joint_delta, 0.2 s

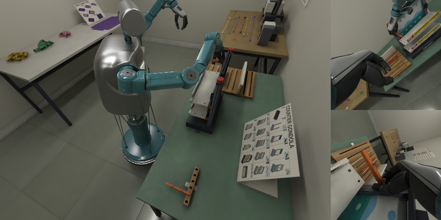R joints 89 0 -56 64 45 -73 -14, 661 41 1052, 39 -21 -90, 51 86 2, 6, tips 15 36 125, 24 57 126, 7 57 125. L joints 92 77 -40 108 101 -94 4, 431 371 1172, 0 0 -100, -87 50 0, 18, tips 15 -30 125, 24 -63 125, 6 -64 125. Torso joints 269. Base. Camera 221 -844 1600, 3 67 -74, 99 -10 -5

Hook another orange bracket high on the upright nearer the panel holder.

R499500500500500501500502t500500500i499502500m500502500 L500500500500500500500500t500500500i500499500 B500500500
